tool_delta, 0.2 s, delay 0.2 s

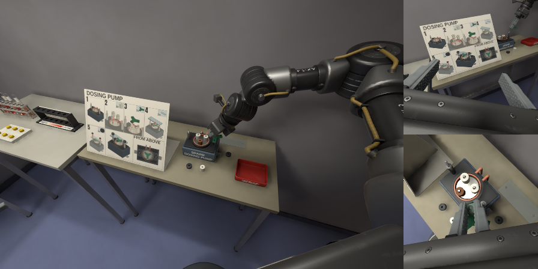R 45 447 472, -35 86 37, 72 -1 69, 13. L -549 384 190, 59 15 79, 73 34 -60, 110. Head -14 44. Camera 1468, 0 70 72, 100 0 0

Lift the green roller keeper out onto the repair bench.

R407505542500499500495 L500500500500500500500
